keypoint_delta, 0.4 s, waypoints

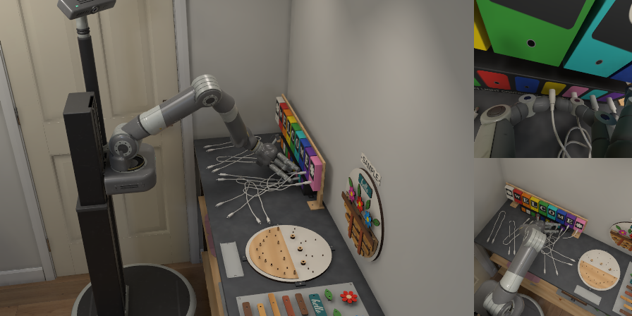R 237 1258 2050, 81 58 -6, 12 -27 -96, 7, tips 0 -17 157, 30 126 156, 0 13 159, -30 118 163. Base. Camera 2144, 0 50 86, 100 1 0

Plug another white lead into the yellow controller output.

R486480499490514510493506482t500493500i500500500m500508500r500502498 B500500500
